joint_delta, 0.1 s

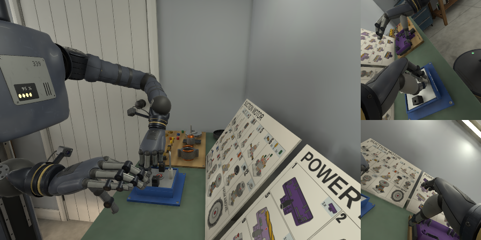R joints -30 12 -22 138 -50 -28 52, 413 -124 126, 76 11 -64, 65 -3 76, 96, tips 15 -12 123, 21 106 124, 4 106 125, -13 107 122, -28 104 102. L joints 68 48 -92 115 91 -48 -31, 389 77 54, -5 0 -100, 1 100 -1, 4, tips 15 -35 124, 25 -54 126, 6 -54 125, -10 -43 56, -22 -42 51. Torso joints 752. Base. Camera 561 -421 372, -12 95 -28, 99 12 -1

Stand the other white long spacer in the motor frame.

R501500500500501499499500t500500500i500500500m500500500r500500500l500500500 L500500500499500500500496t500499500i499500500m501500499r500500500l501500501 B500500500
